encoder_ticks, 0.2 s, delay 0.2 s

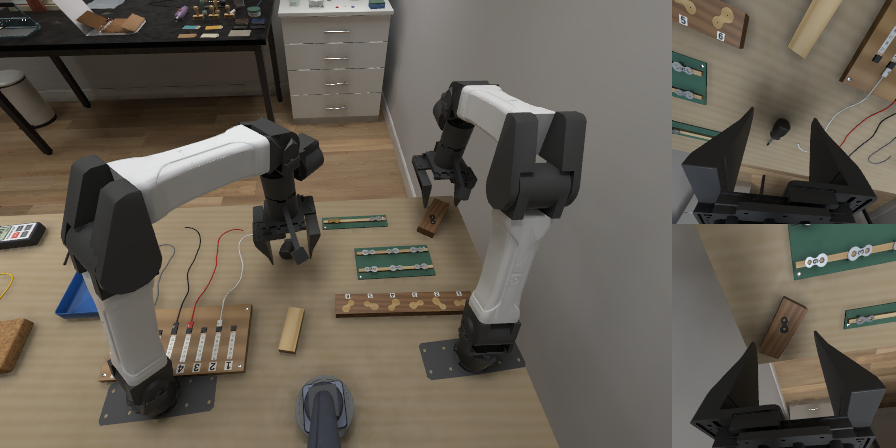R joints -5 23 82 76 89 -3, 386 -325 96, -2 2 -100, 3 100 2, 75. L joints 45 21 83 78 88 49, 266 41 110, -5 0 -100, -8 100 1, 75. Camera -85 -9 640, 62 -8 -78, -12 -99 0
1996,2313,2985,2908,3060,2013,75,2558,2285,2990,2940,3053,2610,75

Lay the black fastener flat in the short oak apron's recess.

done
